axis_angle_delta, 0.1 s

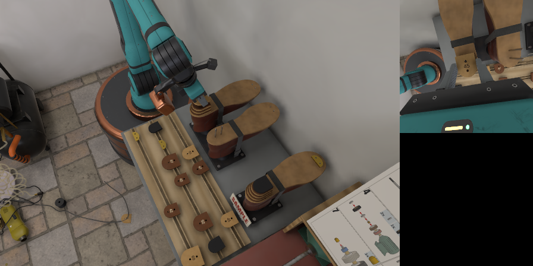R 540 -11 991, 6 35 -93, 98 -17 0, 44. Camera 982 -348 1707, -40 31 -86, 61 79 0

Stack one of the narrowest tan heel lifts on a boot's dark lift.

position: 0.0 0.0 -0.7; rotation: -0.51 -0.72 0.47 0.1; gripper: 3.5
